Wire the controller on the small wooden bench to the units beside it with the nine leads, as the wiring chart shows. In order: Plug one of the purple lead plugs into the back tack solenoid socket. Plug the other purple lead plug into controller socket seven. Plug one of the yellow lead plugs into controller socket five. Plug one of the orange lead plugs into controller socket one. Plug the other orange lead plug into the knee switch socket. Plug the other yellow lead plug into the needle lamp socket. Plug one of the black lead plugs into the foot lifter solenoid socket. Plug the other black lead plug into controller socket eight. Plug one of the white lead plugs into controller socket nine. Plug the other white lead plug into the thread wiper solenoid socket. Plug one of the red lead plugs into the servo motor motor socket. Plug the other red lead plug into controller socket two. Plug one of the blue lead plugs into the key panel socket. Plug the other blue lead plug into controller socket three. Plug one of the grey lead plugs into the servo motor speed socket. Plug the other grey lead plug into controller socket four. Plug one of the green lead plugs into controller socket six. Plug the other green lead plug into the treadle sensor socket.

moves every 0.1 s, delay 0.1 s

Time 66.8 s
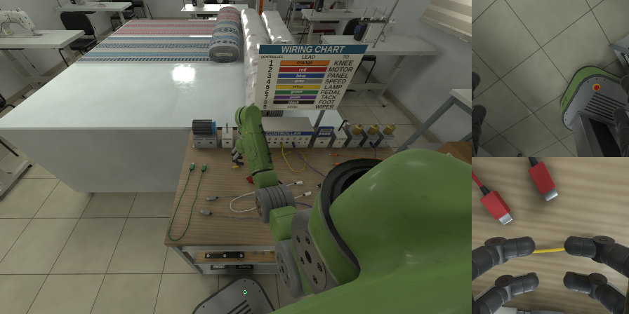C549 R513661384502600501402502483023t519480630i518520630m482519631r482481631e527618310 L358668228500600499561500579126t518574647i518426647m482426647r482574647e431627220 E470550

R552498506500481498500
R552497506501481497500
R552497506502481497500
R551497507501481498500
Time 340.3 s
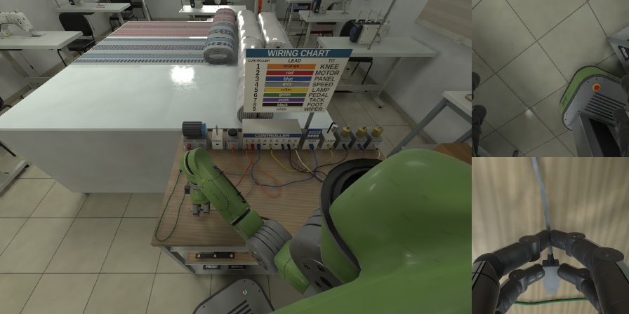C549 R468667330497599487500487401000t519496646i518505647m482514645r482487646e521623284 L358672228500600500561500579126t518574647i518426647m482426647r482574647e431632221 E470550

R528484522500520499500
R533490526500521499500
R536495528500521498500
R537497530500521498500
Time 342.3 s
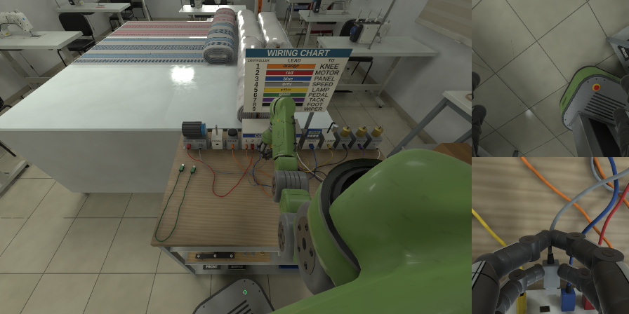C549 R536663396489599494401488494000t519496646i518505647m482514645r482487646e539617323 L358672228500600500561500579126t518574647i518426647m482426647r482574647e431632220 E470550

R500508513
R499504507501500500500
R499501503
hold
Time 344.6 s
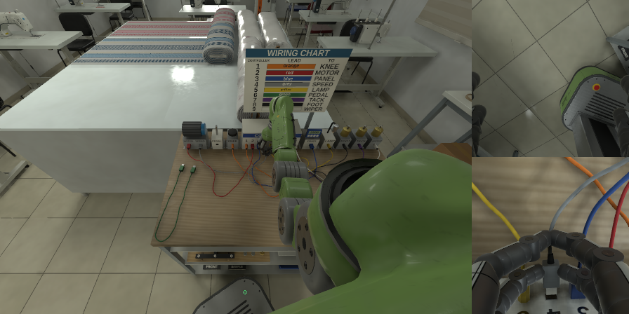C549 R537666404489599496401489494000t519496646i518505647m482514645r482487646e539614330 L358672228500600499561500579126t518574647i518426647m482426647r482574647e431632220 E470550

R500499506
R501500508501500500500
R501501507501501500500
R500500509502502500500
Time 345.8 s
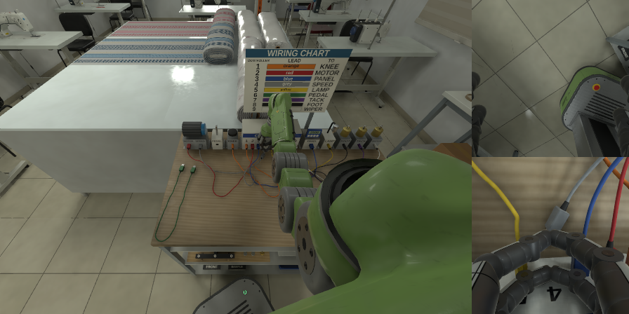C549 R536666411489599499401489497000t519496646i518505647m482505641r482495642e539610335 L358672228500600499561500579126t518574647i518426647m482426647r482574647e431632221 E470550

R500499497i500461470
R500499494
R500500492t499527482m500473483
R501499490t499524484i500464473m500477486r500524484
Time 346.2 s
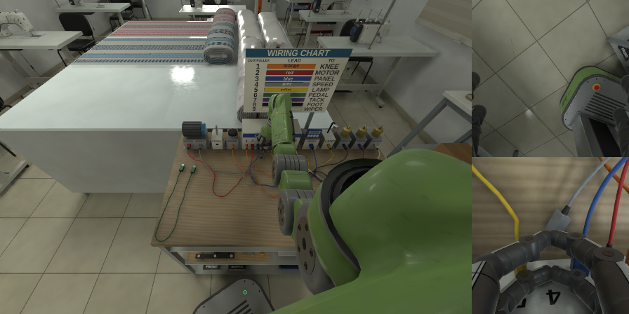C549 R536666409489599498401489497000t519496646i518505647m482505641r482495642e539611334 L358672228500600499561501579126t518574647i518426647m482426647r482574647e431632220 E470550

Rt500518489i500472482m500485492r500516491
Rt500511493i500482489m500494497r500507496
Rt500504497i500492495m500504502r500497501
Rt500500499i500497498m500509503r500492503
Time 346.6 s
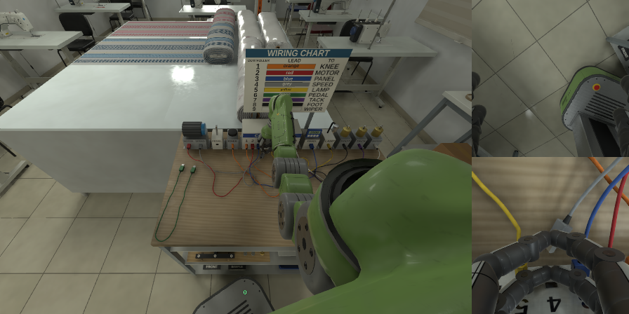C549 R536666408489599498401489497000t519495646i518505647m482506642r482494643e539613332 L358672228500600500561500579126t518574647i518426647m482426647r482574647e431632221 E470550

Ri500497498r500493502
Rt500496500i500502500m500507503r500493503
R500499497t500499500m500502502r500499502
R500499496r500499502
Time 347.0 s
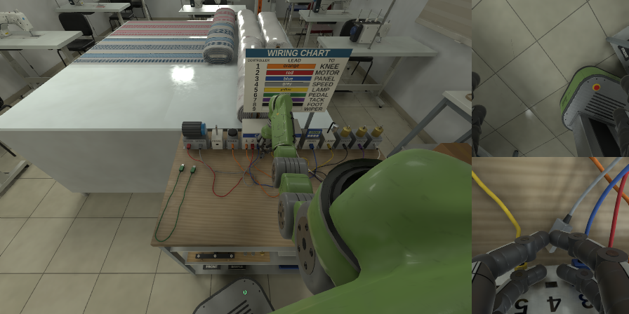C549 R536666408489599498401489496000t519492646i518507647m482514645r482488645e539612332 L358672228500600499561501579126t518574647i518426647m482426647r482574647e431632220 E470550

R501500494t500500501m500499501r500501501
R501500492500499500500t500501500i500499500m500498500r500503500
R501500491499499500500i500498500m500497500r500504500
R500499490499499500500t500503500m500497500r500504500
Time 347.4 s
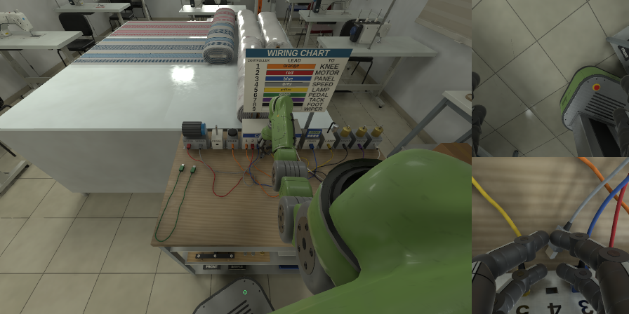C549 R536666405489599498401489496000t519492646i518507647m482513646r482489646e539614330 L358672228500600499561501579126t518574647i518426647m482426647r482574647e431632220 E470550

R501499491499499500500i500498500m500497500r500504500
R501499492m500497500r500504500
R501499494500499500500t500502500m500496500
R500500496
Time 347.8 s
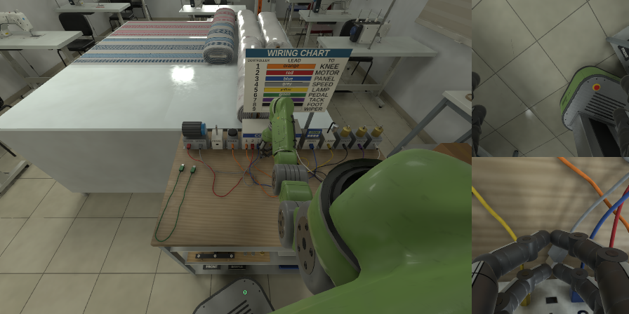C549 R537666402489599497401489495000t519493647i518507647m482509646r482494647e539616328 L358672228500600499561501579126t518574647i518426647m482426647r482574647e431632220 E470550

R500499497i500497499m500496500r500502500
Rt500503499i500495498m500497499r500504499
Rt500505498i500492497m500495498r500507497
hold
R500498498t500502498i500495497m500497498r500504497
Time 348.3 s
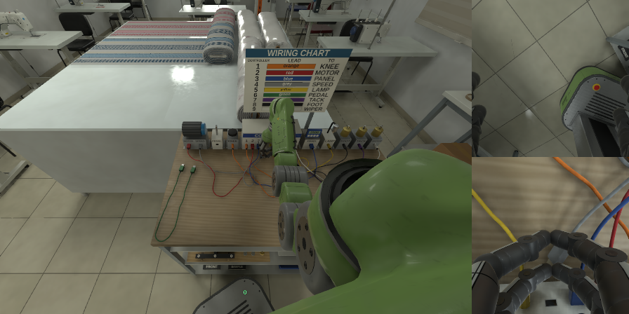C549 R537666401489599496401489494000t519494647i518506647m482507647r482495647e539616327 L358672228500600499561501579126t518574647i518426647m482426647r482574647e431632220 E470550

R499497496500500499500t500495499i500504498m500504499r500495499
R498495493501501498500t500487500i500513500m500511500r500486500
R497492490501502497500t500486500i500514500m500513500r500485500
R495489487501502496500m500510501r500488501
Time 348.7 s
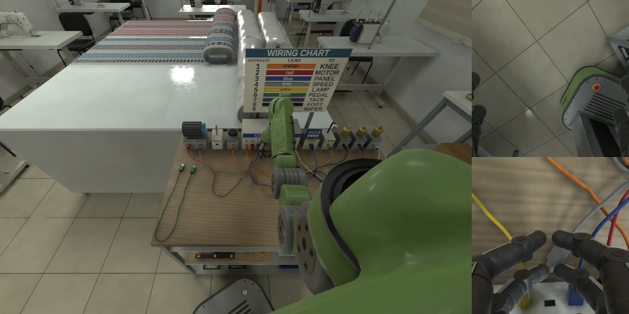C549 R536665399491600497401491495010t519486646i518513646m482513646r482488646e539617326 L358672228500600499561501579126t518574647i518426647m482426647r482574647e431632220 E470550

R494488485501502496500
R495488485501502496500
R495489487501502496500i500501500m500501500
R496492490500502497500
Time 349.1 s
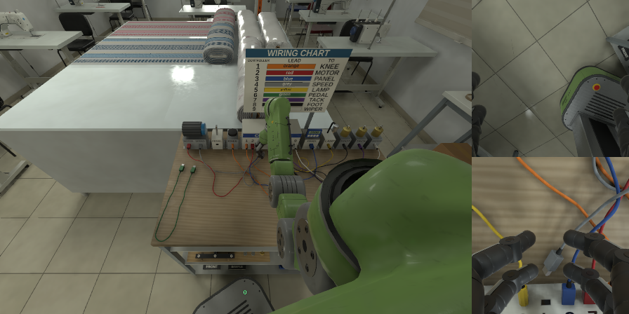C549 R534660394497600500400497498025t519479646i518520646m482520647r482479647e536619320 L358672228500600499561501579126t518574647i518426647m482426647r482574647e431632221 E470550

R498495494500501498500
R499497497
R500498498
hold
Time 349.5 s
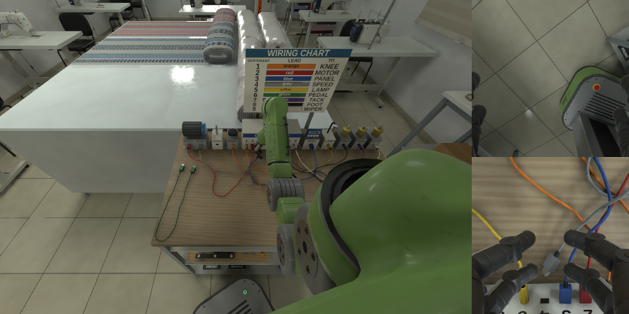C549 R533658392500600501400500499026t519479646i518521646m482521647r482479647e535619318 L358672228500600499561500579126t518574647i518426647m482426647r482574647e431632221 E470550

hold
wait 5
R499500498498503500500t500503500i500497500m500497500r500504500
R497500496496507500500t500504500i500495500m500495500r500505500
R495500495494513500500t500504500r500505500
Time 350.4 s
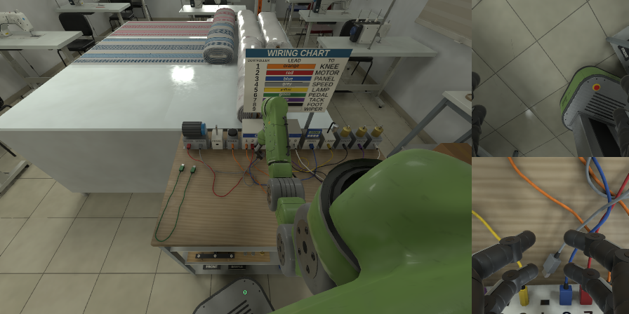C549 R533658391500600499400500501025t519479646i518520646m482520647r482480647e535618318 L358672228500600499561500579126t518574647i518426647m482426647r482574647e431632221 E470550

R493500494491519501500t500501500i500499500m500498500r500502500
R491501493489524503500t500507498i500490496m500489496r500511496
R490501492488526504500t500501500i500499500m500499500r500501500
R491501491489525504500t500504499i500493498m500493498r500508498
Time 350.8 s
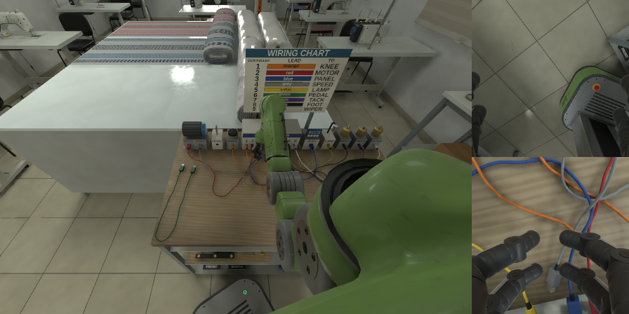C549 R529658388496599487404500528015t519484646i518515646m482515646r482485646e534614322 L358672228500600499561500579126t518574647i518426647m482426647r482574647e431632221 E470550

R493500492491521505500t500509497i500486495m500486495r500513495
R495500493493515504500t500499501i500502501m500503501r500497501
R497500496496510503500
R499500498
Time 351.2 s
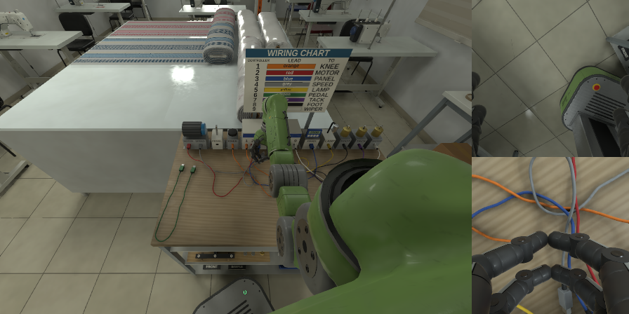C549 R525659385484596476418501557000t519491644i518505643m482507644r482493644e536609324 L358672228500600499561500579126t518574647i518426647m482426647r482574647e431632220 E470550

hold
R500499499500500500500i500502501
hold
R501500499500500501500
R503503500503500505500
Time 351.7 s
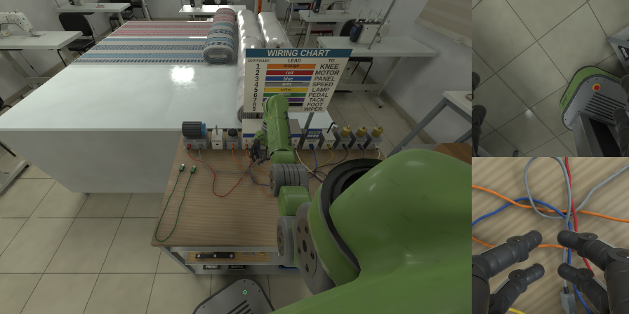C549 R525659385482595475420501560013t519485647i518515647m482515646r482486646e536609324 L358672228500600499561500579126t518574647i518426647m482426647r482574647e431632220 E470550

R506506502506500509500
R508510503508499513500
R508513505509499516500
R506514504506500512500
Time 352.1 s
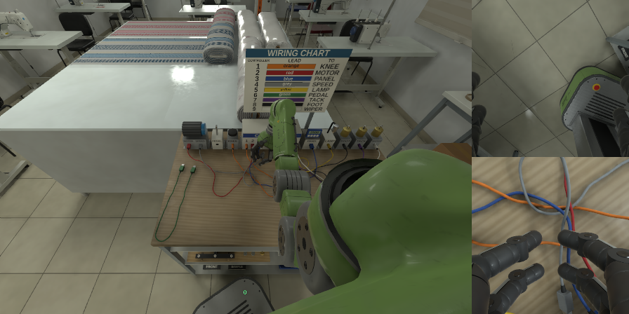C549 R527662386470594482421486559014t519485647i518515647m482515646r482486646e540616322 L358672228500600499561500579126t518574647i518426647m482426647r482574647e431632220 E470550

R503513503
R499511502501500501500
R496508502
R494505503
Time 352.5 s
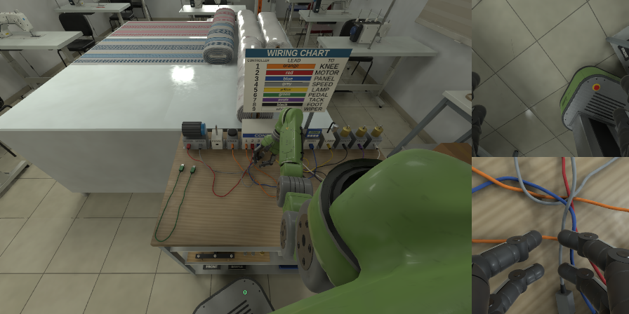C549 R527668388460591486423475558014t519485647i518515647m482515646r482486646e542622321 L357672228500600499561501579126t518574647i518426647m482426647r482574647e431632220 E470550

R494503504
R495503504
R497505502
R499505500
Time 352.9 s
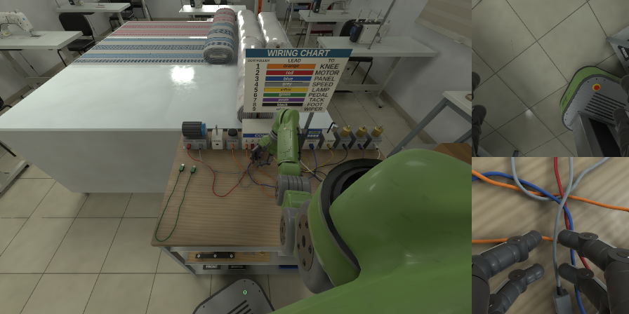C549 R525670390460591487422475558014t519485647i518515647m482515646r482486646e542622322 L358672228500600499561500579126t518574647i518426647m482426647r482574647e431632220 E470550

R500503499
R500501499
Rm500500501
hold
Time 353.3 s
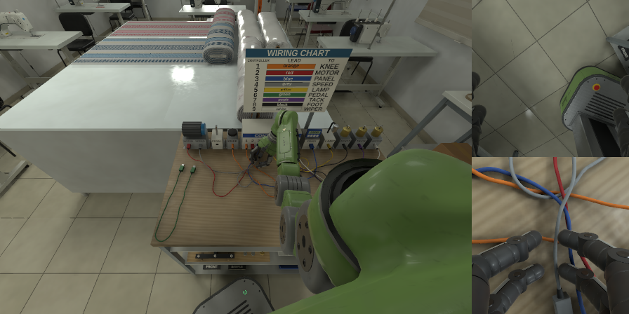C549 R525672390460591487423474558014t519485647i518515647m482515646r482486646e542622322 L358672228500600499561500579126t518574647i518426647m482426647r482574647e431632220 E470550

hold
Rt500505500i500495500m500495500r500505500
Rm500494500
Rt500505500i500494500m500494500
Rt500505500i500494500m500494500r500505500
